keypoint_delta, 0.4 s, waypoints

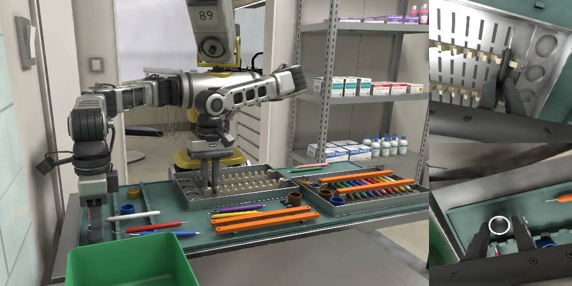R -230 341 600, 0 100 0, -31 0 95, 37. L -11 335 829, 0 100 0, -95 0 -31, 15. Base. Camera 370, 0 27 96, 100 0 0

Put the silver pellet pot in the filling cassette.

R500494500488500535511500465 L500496500500500500500500500 B500500500
